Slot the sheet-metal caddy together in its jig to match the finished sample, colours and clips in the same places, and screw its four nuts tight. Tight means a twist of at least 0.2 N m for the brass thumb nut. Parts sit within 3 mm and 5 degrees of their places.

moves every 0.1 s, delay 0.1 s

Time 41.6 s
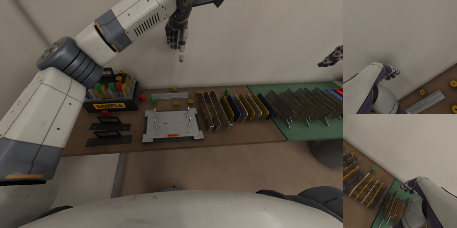C552 R617545321500600500494500600096t515488623i521606624m504606625r487607622l472604602e638555243 L507554376500600500506500400096t515512623i521394624m504394625r487393622l472396602e438537317 E496552

hold
Lm500502500
Li498500500m500519499r500511501l500502501
Li496500500m500544485r500542494l502524507
Li495500500m501555462r502563467l506554496
Lm502541456r503551448l507561468
Li498500500m502518469l505539455
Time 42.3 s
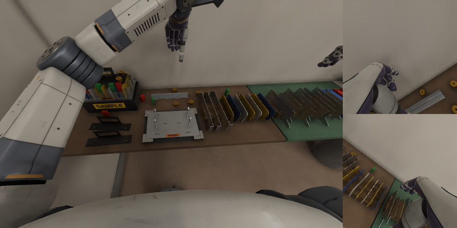C552 R617545321500600500494500600096t515488623i521606624m504606625r487607622l472604602e638555243 L507554376500600500506500400076t515512623i517395624m505447599r488450603l476437606e438537317 E496552

Lm501504487l501511465
Lm500501494l500499484
Lt500499500i500501500m500500496r500499495l500499494
L502502498500502500500t500488501i500511501m500500497
L504506496500505499500t500486501i500512501
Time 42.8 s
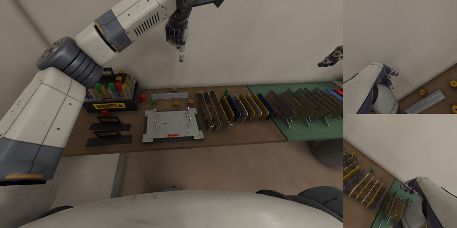C552 R617545321500600500494500600096t515488623i521606624m504606625r487607622l472604602e638555243 L507554376500600500506500400070t515511623i516396624m506457575r490460568l478461561e438537317 E496552

L508511492501509498500t500485501i500515501
L512515489501514498500t500487500i500514500
L515519486500518498500t500487500i500513500
L518522484500521497500t500487500i500512500
L520525483500523496500t500488500i500512500
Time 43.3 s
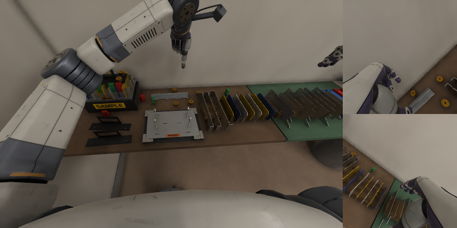C552 R617545321500600500494500600096t515488623i521606624m504606625r487607622l472604602e639555243 L513561370503600500483501402036t515488624i516419625m506456575r490460566l478461560e435543318 E496552

L519525482500524496500t500490500i500512500
L519525483500524496500t500491500i500512500
L520525482499524496500t500491500i500511500
L520525482499524496500t500490500i500505500e496523498
L519524483499524496500t500496500i500504500e498520498
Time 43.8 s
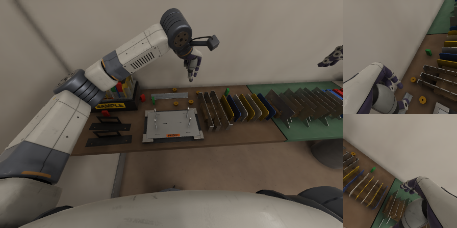C552 R617545321500600500494500600096t515488623i521606624m504606625r487607622l472604602e639555243 L524574361509600497443503418012t515473625i516437626m506456575r490460566l478461560e431557318 E496552

L519525483498524496500t500496500
L520525483498524496500t500498499i500504499m500500499l500500499
L521525483498524496500t500492498i501509498m500500497r500500498l501500498
L521525483497524497500t500499500i500499500m500500499r500500499l501500500
L519524484497523497500m500500501
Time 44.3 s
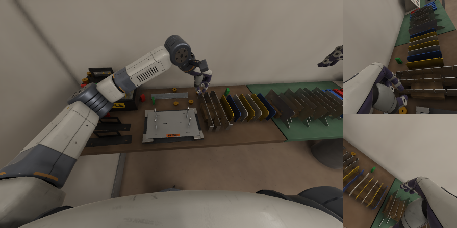C552 R617545321500600500494501600096t515488623i521606624m504606625r487607622l472604602e639555243 L534587351513599489413506450000t515465623i516444624m506456573r490460565l479461559e433568317 E496552

L518523485498522497500i499495501r500500501l500500501
L514521488498518498500
L510517492498514499500
L505512496499508499500
hold
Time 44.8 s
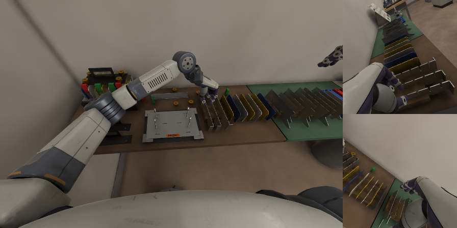C552 R617545321500600500494501600096t515488623i521606624m504606625r487607622l472604602e638555243 L541598345511598481402508481004t515467624i515439625m506456574r490460566l479461560e442575315 E496552

L500501499500501500500
hold
hold
L500504501
L500511501
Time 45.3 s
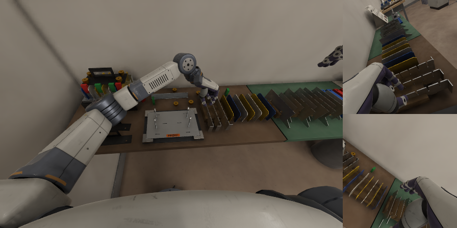C552 R617545321500600500494500600096t515488623i521606624m504606625r487607622l472604602e638555243 L542599345511598481402508482004t515467624i515439625m506456574r490460566l479461560e443576315 E496552

L500516501500501500500
L500517500
L501512500
Lt500499500i500501500
L500501500t500495500i501504500
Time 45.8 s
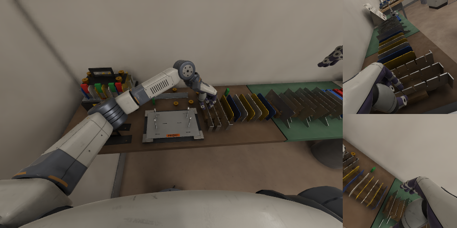C552 R617545321500600500494501600096t515488623i521606624m504606625r487607622l472604602e638555243 L542606345511598481402508483004t515467624i515439625m506456574r490460566l479461560e443580314 E496552

Li501505500
Lt500495500i501505500
Lt500495500i500505500
Lt500496500i500505500
Lt500497500
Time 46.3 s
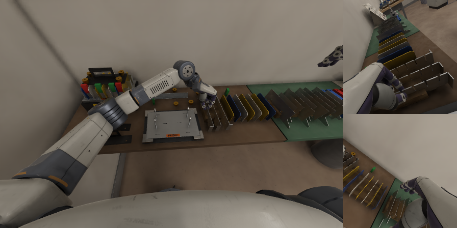C552 R617545321500600500494500600096t515488623i521606624m504606625r487607622l472604602e638555243 L542606345511598481402508483000t515461625i516445626m506456574r490460566l479461560e443580314 E496552

Lt500496498i501505498m500500499r500500499l500500499
L500500500t501491496i502509496m500500497r500500497l500500497
L500495500t501488495i502512494l501500497
L500485500m500500497r500500497
L500471500t501488496m500500497r500500497l501499497
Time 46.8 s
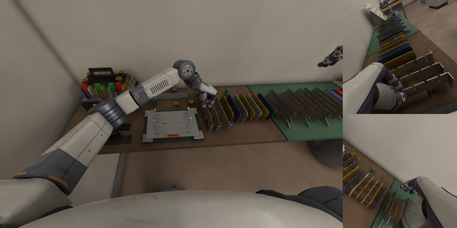C552 R617545321500600499494501600096t515488623i521606624m504606625r487607622l472604602e638555243 L542605345511598481402508483000t515459624i516447625m506456572r490460563l479461557e443580314 E496552

L500458500m500500497e498468509
L498451499500497500500i502512496m500500497r500500497l500500498e493460510
L493449499500493500500m500500497r500500497l500500498e488465507
L485461498500486500500e479479503
L476477498500478500500m500500497r500499497l500499498e467488500
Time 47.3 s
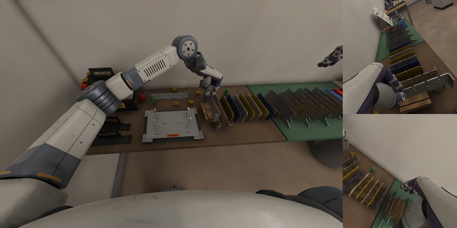C552 R617545321500600500494500600096t515488623i521606624m504606625r487607622l472604602e638555243 L540583345512598482403508476000t515459624i516447625m506456567r491460559l479460554e440566317 E496552

L471492498499473500500e461494497
L469498498499471500500m500500497l500499499
L470500497500471500500m500499498r499499499l500499499
L470499496500470500500
L471499496500470500500
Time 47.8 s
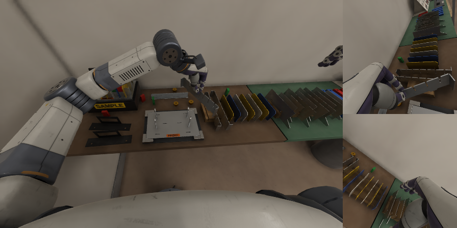C552 R617545321500600500494500600096t515488623i521606624m504606625r487607622l472604602e639555243 L525579344520598490426508433000t515459624i516447625m506455563r490459557l478459552e422562316 E496552

L470499497499470500500r500498499l500499499
L471500497499471500500
L470500497500471500500
L471500497500471501500
L471500497499470501500
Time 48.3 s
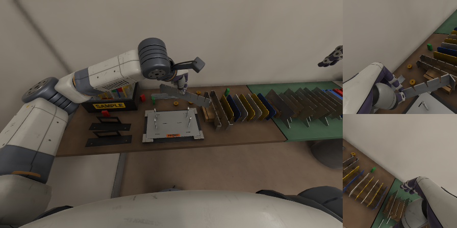C552 R617545321500600500494500600096t515488623i521606624m504606625r487607622l472604602e638555243 L509579343523597502471509405000t515459624i516447625m506455563r490457556l478458551e412560313 E496552

L473506497499470501500e498494500
L475513498499471501500
L483527498500478501500
L493542499500489501500
L498546500499496501500
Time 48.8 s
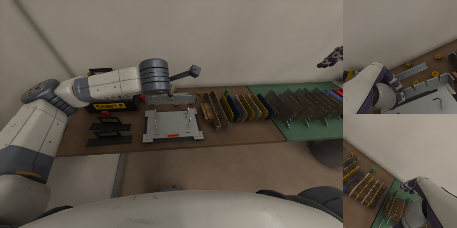C552 R617546321500600500494500600096t515488623i521606624m504606625r487607622l472604602e638555243 L498588342520597511516508402000t515459624i516447625m506455563r490457556l478458551e411561313 E496552

L499538500e497518496
L500524499
hold
hold
hold
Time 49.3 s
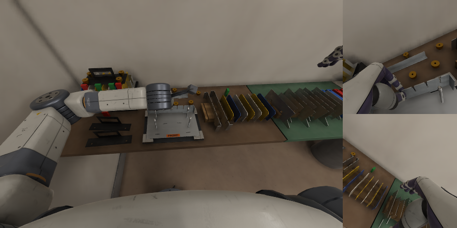C552 R617545321500600500494501600096t515488623i521606624m504606625r487607622l472604602e638555243 L497601342519598511518508402000t515459624i516447625m506455563r490457556l478458551e410569311 E496552

hold
L500501501500499500500
L501504502500498500500
L501505502499498500500
L501504501
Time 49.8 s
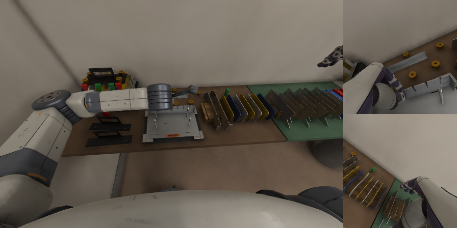C552 R617545321500600500494500600096t515488623i521606624m504606625r487607622l472604602e638555243 L498602342519598511520507402000t515459624i516447625m506455563r490457556l478458551e411569311 E496552

L500502500
hold
L500501499
L500501498
L500501497
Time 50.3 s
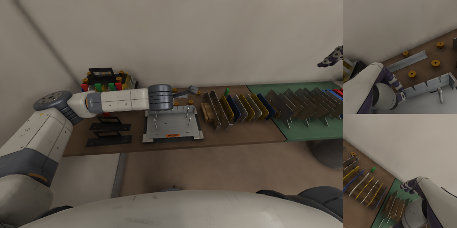C552 R617545321500600500494500600096t515488623i521606624m504606625r487607622l472604602e638555243 L498603342519598511520507402000t515459624i516447625m506455563r490457556l478458551e411570311 E496552

L500501496
L500500496t503489496
L500500496
L501501497
L501500497
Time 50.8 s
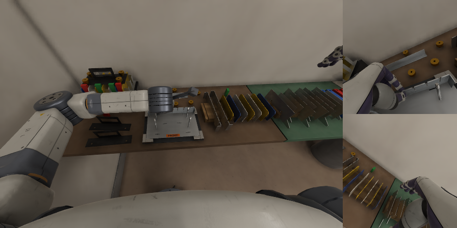C552 R617545321500600500494501600096t515488623i521606624m504606625r487607622l472604602e638555243 L498603340519598511520507402000t515459624i516447625m506455563r490457556l478458551e411570311 E496552

L501500496
L500500497
L500499498
L500499498
hold
